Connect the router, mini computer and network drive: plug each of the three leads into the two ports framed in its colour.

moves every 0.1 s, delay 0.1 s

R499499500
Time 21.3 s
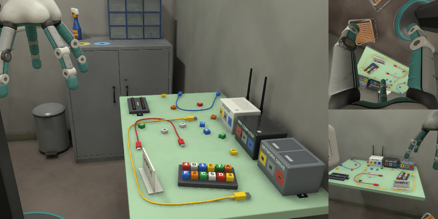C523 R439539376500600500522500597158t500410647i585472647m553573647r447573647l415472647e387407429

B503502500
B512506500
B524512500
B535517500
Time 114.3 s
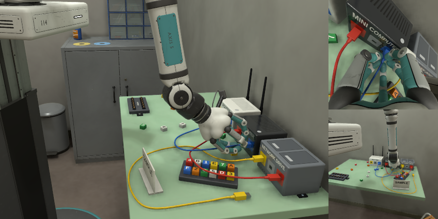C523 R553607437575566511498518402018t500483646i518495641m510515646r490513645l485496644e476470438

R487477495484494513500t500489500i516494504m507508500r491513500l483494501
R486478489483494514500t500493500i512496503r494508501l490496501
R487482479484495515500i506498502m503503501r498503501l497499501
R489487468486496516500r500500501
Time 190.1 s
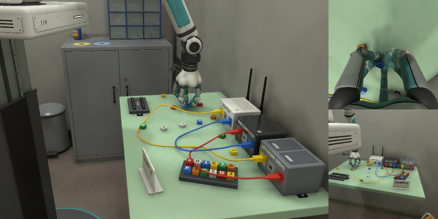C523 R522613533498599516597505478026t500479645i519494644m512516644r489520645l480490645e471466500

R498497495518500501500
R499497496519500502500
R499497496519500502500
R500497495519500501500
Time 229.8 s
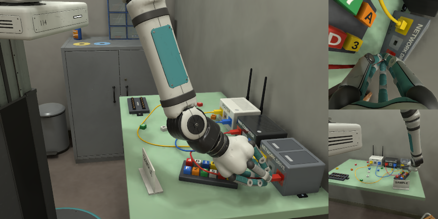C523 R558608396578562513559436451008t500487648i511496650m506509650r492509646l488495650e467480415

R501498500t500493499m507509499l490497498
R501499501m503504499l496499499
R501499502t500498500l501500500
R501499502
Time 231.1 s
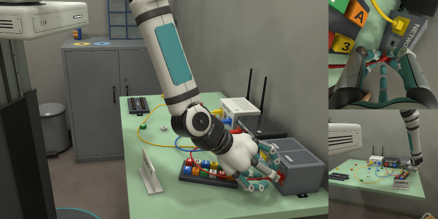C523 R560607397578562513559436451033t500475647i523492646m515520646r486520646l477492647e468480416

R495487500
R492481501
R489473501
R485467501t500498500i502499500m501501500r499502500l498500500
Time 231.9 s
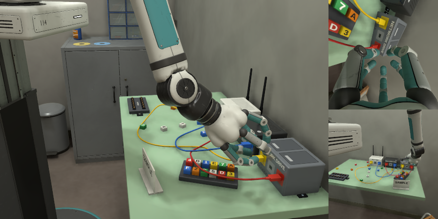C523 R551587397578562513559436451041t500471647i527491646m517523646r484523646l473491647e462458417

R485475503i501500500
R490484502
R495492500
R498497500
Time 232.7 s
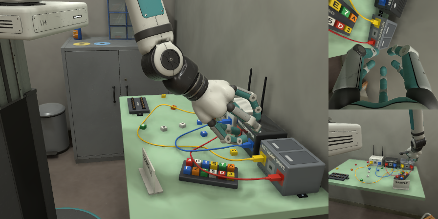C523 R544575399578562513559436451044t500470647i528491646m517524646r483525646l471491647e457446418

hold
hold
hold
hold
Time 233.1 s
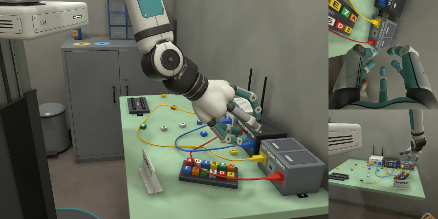C523 R544575399578562513559436451044t500470647i528491646m517524646r483525646l471491647e457446418

done
